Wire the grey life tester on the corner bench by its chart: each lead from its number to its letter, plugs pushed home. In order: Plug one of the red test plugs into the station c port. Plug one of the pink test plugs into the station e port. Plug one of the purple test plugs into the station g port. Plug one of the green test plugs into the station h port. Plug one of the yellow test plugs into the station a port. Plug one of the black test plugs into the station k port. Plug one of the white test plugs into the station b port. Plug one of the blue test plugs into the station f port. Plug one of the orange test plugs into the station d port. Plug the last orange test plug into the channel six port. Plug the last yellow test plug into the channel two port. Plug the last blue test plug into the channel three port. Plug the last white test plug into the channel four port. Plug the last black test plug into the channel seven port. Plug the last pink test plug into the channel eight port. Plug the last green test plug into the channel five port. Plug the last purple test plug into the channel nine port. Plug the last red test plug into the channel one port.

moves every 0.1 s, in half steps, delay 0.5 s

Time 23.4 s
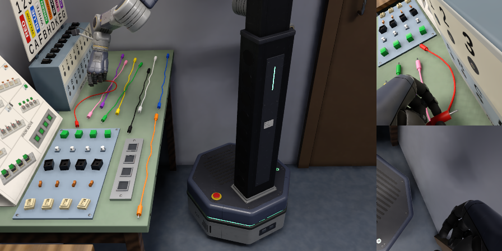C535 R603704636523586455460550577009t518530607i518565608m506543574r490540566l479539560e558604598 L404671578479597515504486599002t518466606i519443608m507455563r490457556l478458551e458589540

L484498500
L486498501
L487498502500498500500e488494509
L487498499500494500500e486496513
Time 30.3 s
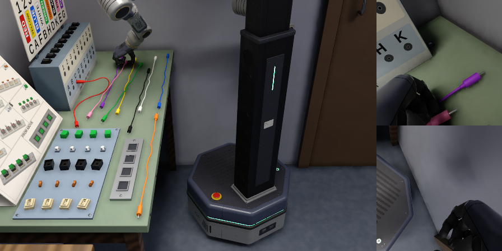C535 R603704636523586455460550577009t518530607i518565608m506543574r490540566l479539560e558605598 L426684644503597522599500487009t517470606i517435608m507457574r490460566l478461559e442590565

Lt500495500i500505500
Li501505500
Li501505500
Lt500498500i501506500
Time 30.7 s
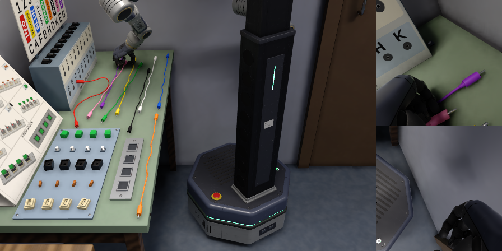C535 R603704636523586455460550577009t518530607i518565608m506543574r490540566l479539560e558605598 L426684644503597522599500487009t517471606i518436608m507457574r490460566l478461559e442590565

Lt500498500i500506500
Lt500501500i500502499
L507502499t501495497i501507496m500500499r500500499l501500499
Lt502488493i503513492m500500497r500500497l501500497
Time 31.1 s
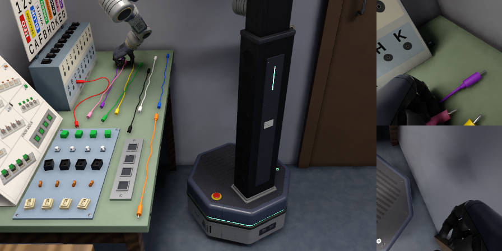C535 R603704636523586455460550577009t518530607i518565608m506543574r490540566l479539560e558605598 L426684644503597522599500487004t517467606i518439608m507457574r490460566l478461559e442590565

Lt502484491i503516490
Lm500500497r500500497l501500497
Lt502486493i500514492m500500497r500500497
L503498499m500500497l500499498
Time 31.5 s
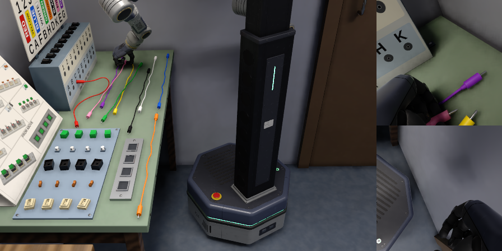C535 R603704636523586455460550577009t518530607i518565608m506543574r490540566l479539560e558605598 L425684644502597522599501487003t517467607i518441609m507457574r490460566l478461559e442590565

L503486499m500500497r500500497l500500498
L502474497500498500500
L499468490500490500500t502489495i501511494m500500497r500499497l500499498
L497470482500482500500t501494497i500507496m500500497l500499498
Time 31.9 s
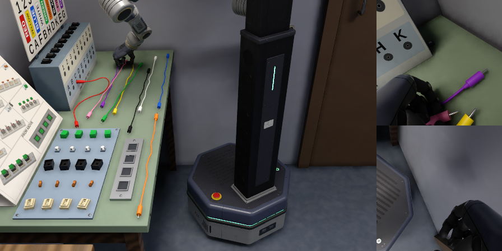C535 R603704636523586455460550577009t518530607i518565608m506543574r490540566l479539560e558605598 L426684644503597523599500487000t517465605i520443607m507457570r490460563l479461556e442590565

L492474470501470498500r500499498
L490480462499460497500m500499498r500499498l500499499e511504485
L487482454500452496500e512508486
L485480450500446496500t501492496i501508496m500498499r499499499
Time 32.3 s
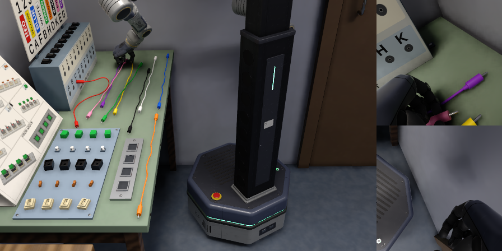C535 R603704636523586455460550577009t518530607i518565608m506543574r490540566l479539560e558605598 L426681643503597522599500488000t517465606i520443608m507457566r490460559l479461553e441588563

L484482447500444496500t501493497r499498499
L484482447500444496500t502491496i502509495
L484482447502444497500t501492497i501508496e520514486
L484484447502444497500e517512487
